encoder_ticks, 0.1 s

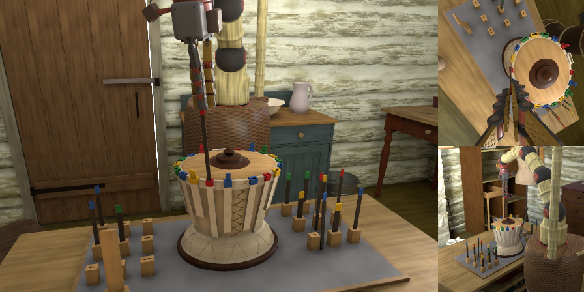R joints 36 36 11 60 3 82 -86, 600 -392 449, -11 15 -98, -75 64 18, 2. Torso joints 410. Base. Camera 1141 -642 551, -84 44 -32, 47 88 0
2457,2459,2177,2732,2085,2983,1071,2,410,0,0,2048

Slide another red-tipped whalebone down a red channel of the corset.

2455,2456,2187,2744,2085,2963,1071,0,410,0,0,2048
